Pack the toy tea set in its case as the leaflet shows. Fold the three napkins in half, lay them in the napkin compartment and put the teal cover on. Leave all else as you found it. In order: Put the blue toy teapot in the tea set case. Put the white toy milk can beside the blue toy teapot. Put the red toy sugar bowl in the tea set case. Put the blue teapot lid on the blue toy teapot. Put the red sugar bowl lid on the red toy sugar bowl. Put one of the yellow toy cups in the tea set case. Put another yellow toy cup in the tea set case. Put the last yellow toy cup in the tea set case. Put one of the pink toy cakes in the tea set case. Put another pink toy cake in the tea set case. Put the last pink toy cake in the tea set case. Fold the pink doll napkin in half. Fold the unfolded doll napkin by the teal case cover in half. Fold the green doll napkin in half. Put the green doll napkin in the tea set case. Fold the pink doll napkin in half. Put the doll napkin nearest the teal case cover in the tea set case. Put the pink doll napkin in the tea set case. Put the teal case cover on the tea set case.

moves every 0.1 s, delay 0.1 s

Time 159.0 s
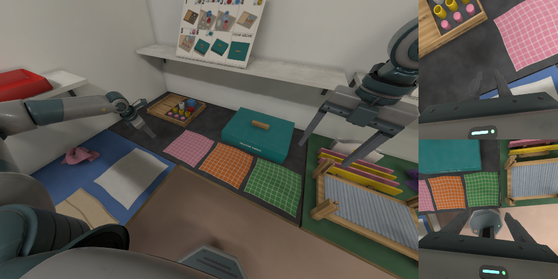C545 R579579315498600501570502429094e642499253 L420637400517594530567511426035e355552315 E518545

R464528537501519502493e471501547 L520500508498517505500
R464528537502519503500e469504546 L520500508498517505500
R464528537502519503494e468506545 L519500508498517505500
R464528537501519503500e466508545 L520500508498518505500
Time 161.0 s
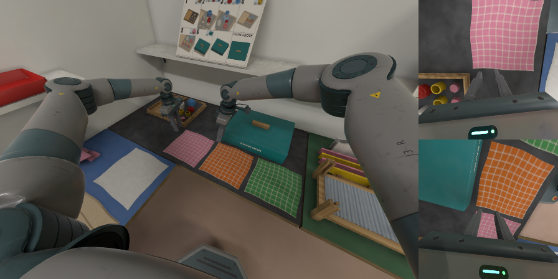C545 R512633387489599505455500410037e569535320 L456641416513599496458501409035e399553351 E518545

R472537529501509501500 L521510510499512500500
R479535522 L520515510499508500500
R485528517 L517516509
R493516509 L511510505
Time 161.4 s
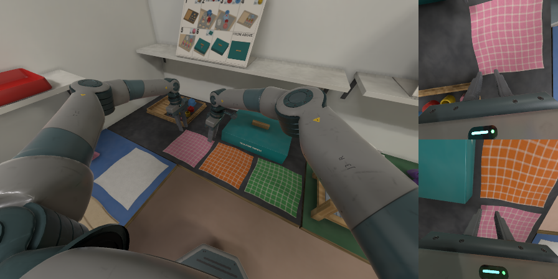C545 R504644395488599506449499414037e557549321 L462645419512599492448500414035e408556354 E518545

L505504501
R501500500
hold
hold
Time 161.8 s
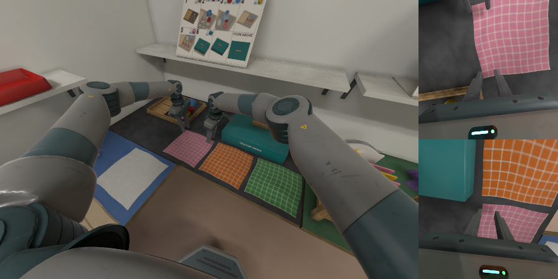C545 R503647397489599507449500414037e552555322 L464647420512599492448500415035e412558355 E518545

R501500498 L500500499
R501502498 L501502499
R501504497e499512499 L501504499
R501506497500501501500e501516499 L501506499
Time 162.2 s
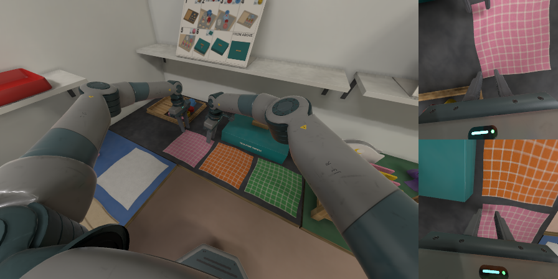C545 R503648397489599507449500414037e552555321 L464648420512599492448500415035e412558355 E518545

R502507497 L501507498
R502508498 L502507498
R502507498 L502507498
R501507498 L501507498
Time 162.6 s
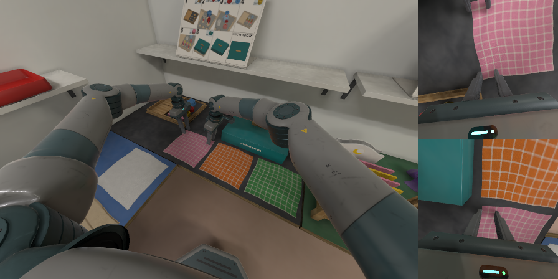C545 R503651397488599507448499415037e553559321 L464651420512599492448500415035e412560355 E518545

R501505498 L501506498501500501500
R501504498 L501504498
R501503498501500500497
hold
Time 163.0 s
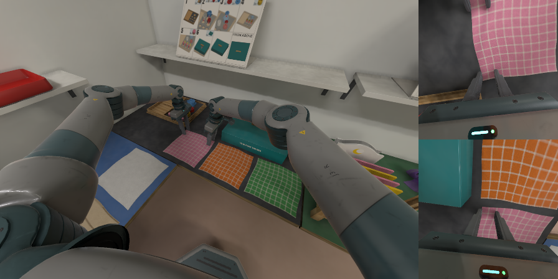C545 R503652397488599507448500415037e553560322 L465653421511599493448500415035e413561356 E518545

R501503498500500500500
hold
hold
hold
hold
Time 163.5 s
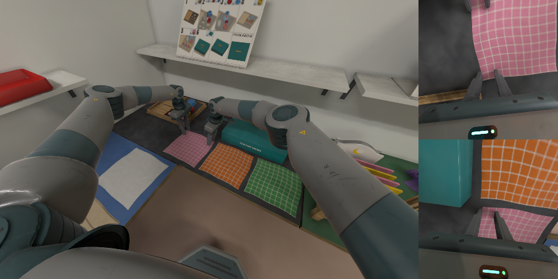C545 R503652397488599507448500415034e553560322 L465653421511599493448500415035e413561356 E518545

R501503497500500500497 L500502497500500499496
R500503496500500500492 L500502496500500499490
R500503495 L500502496
R499503495500500500495 L499502496500500500497
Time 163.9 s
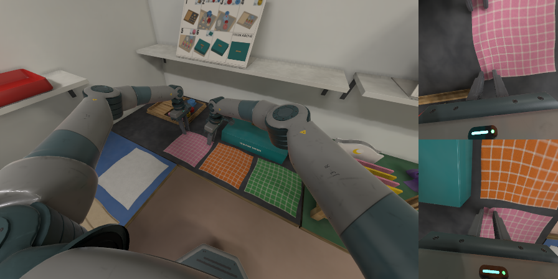C545 R503652397488599508448500415027e553560322 L464653420512599494448501415025e412561356 E518545

R499503494 L499502495
R499503495500500500496 L499502495499500500496
R499503494 L499502495
R499503494499500500495 L499502495500500500495
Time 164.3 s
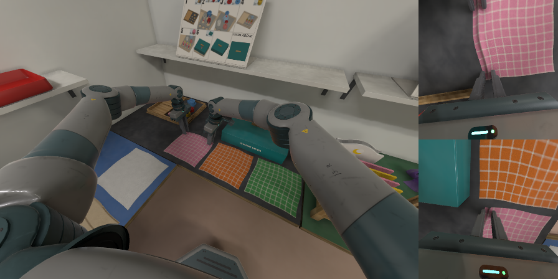C545 R502652396488599508448501415018e554559322 L464653420512599493448500415018e411561355 E518545

R498503494 L498502494
R499503494499500500496 L498502495500500500497
R498503493 L498502495
R498503494500500500497 L498502495499499500497
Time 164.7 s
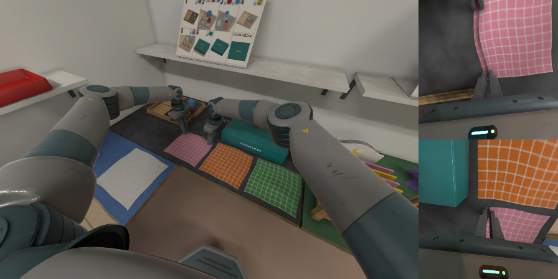C545 R502652395488599508448500415008e554559322 L464653419512599494448501415009e410560355 E518545

R498503493 L498502494
R498503493 L498502495499500500495
R498503493 L498502494
R498503493 L498502494
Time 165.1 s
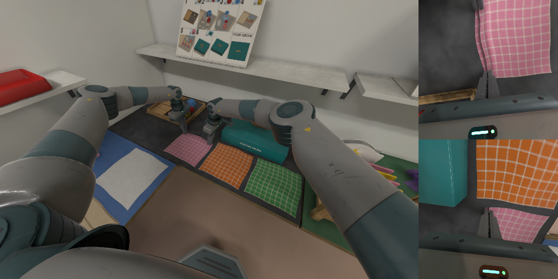C545 R502652394488599508447501415002e555558322 L463653418512599494448501414002e409560355 E518545

L498502495
R498503494
hold
hold
hold
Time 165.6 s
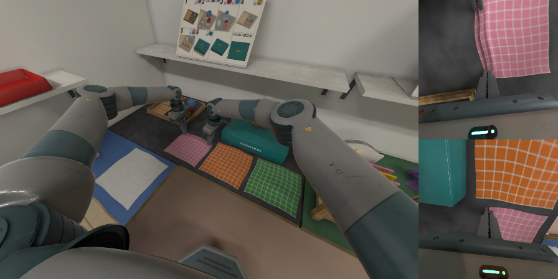C545 R501652394489599508447501415002e555557322 L463653417512599494448501415002e408560354 E518545

R498501495 L498499496
R498498494 L498496496
R498493494 L498492495
R498487494 L498487495
R498483492501500500500 L497483492502500499500
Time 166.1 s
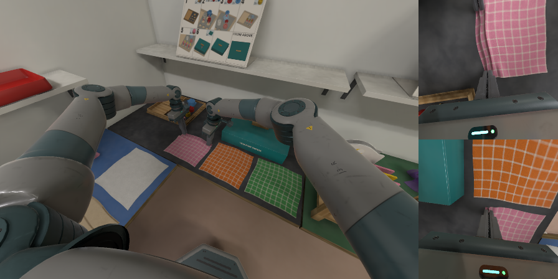C545 R501651392488599508448500415002e556556321 L462651416512599493448500415002e407560354 E518545

R496483489502500499500 L495482489
R495483487503500499500 L494483487503500498500
R493483485503500499500 L493483486503500498500
R493483485503500498500 L492484486504500498500
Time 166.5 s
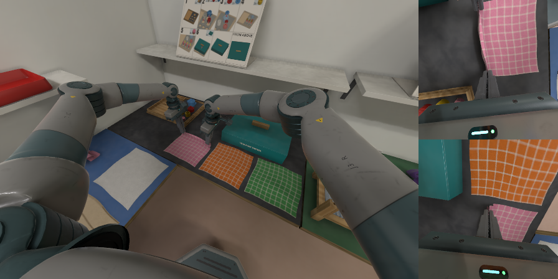C545 R499646389489599510448503415002e558550322 L460646413513599496448503415002e401556352 E518545

R493483485503500498500 L493483485504500498500
R493484485504500498500 L492484485504500498500
R493485484504500498500e500483498 L492486484504500497500
R492487483505500497500e499489499 L492487484505500497500e477493486
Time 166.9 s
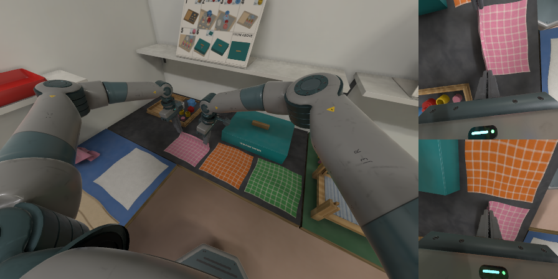C545 R496640384492599515448509415002e560541321 L457640408516599501448509415002e391553347 E518545

R492489483505500497500 L492489484505500497500
R493491486505500497500 L493491486504500497500
R495493489504499498500 L495493489503500498500
R497496493 L497495493
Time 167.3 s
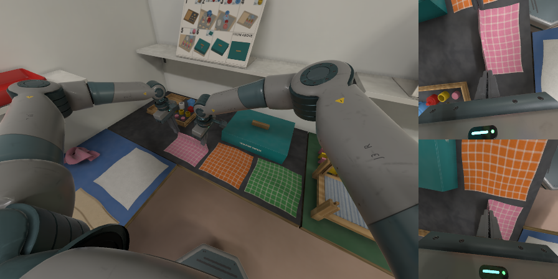C545 R493636379496598521448516416002e560535320 L454637403520598507449516416002e382550341 E518545

hold
R500499498500500500500
hold
L501499498501500500500
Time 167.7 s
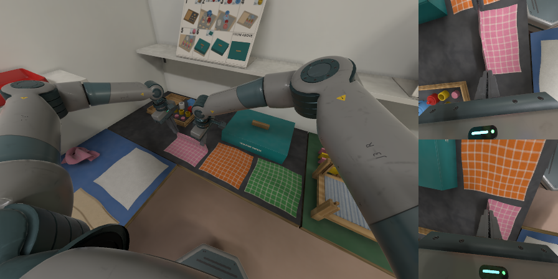C545 R492636378496597522449517416002e559533320 L454636402520598507449517416002e380550340 E518545

hold
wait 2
R501499499
R501498498
hold
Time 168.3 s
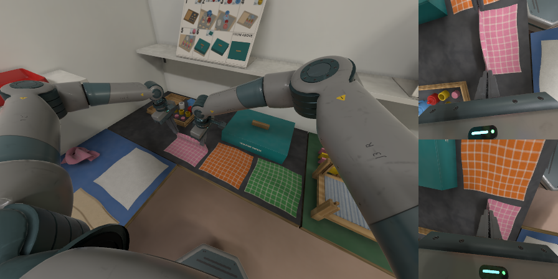C545 R492636378496597522449517416002e559533320 L454636402520598508449518416002e380550339 E518545

R501497498
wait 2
R501499499
hold
R500500497501500499500 L499500498
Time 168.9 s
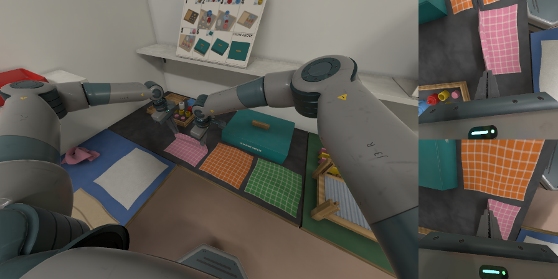C545 R492635378496597522449517416002e559533320 L454636402520598508449518416002e380550339 E518545

R499502495502500499500e498505501 L498501495502500499500
R496504491503500498500e498507501 L496503491504500498500
R494506487505500497500e497511502 L493505487505500497500
R492508485506500496500e495513502 L492507485506500496500
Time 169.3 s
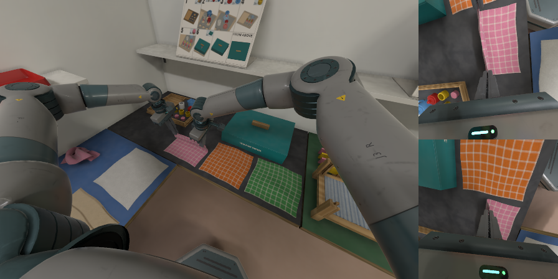C545 R491637376498597525449520416002e559533320 L453637400522597511449521416002e378551338 E518545

R491509484507500496500e495515502 L491508484506500496500
R491510484507500496500e493519503 L492508484506500496500
R492510485506500496500e492517502 L493509485506500496500
R493512486506500497500e491517502 L493511486506500497500
